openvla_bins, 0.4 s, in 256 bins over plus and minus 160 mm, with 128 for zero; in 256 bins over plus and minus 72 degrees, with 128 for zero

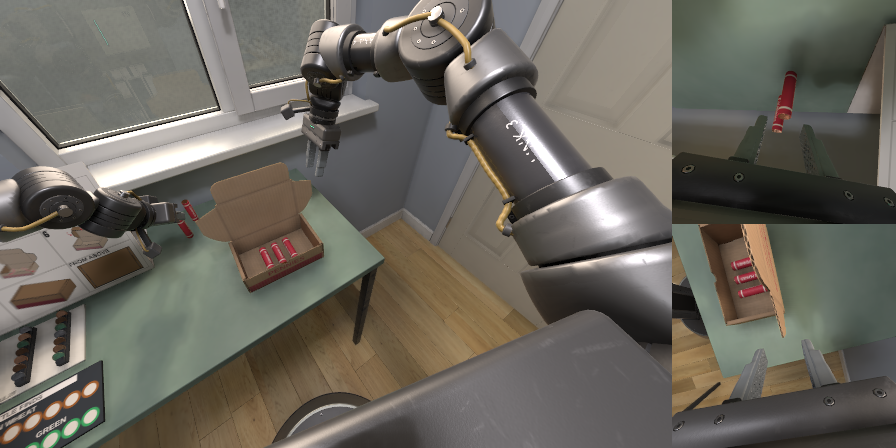R -57 -152 650, -20 77 60, -52 -61 60, 44. L -448 -17 658, -13 1 99, -98 15 -13, 42. Base. Camera 1385, 0 -67 -74

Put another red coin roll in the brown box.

128 128 128 128 128 128 102 127 136 158 128 128 128 81 128 128 128
